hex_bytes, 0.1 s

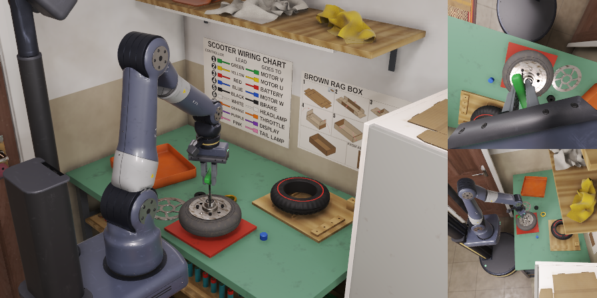R -51 853 1468, 0 100 0, -98 0 22, 15. Base. Camera 1060, 0 45 89, 100 1 0

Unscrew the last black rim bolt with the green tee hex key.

80380082980180080EFFF800800800
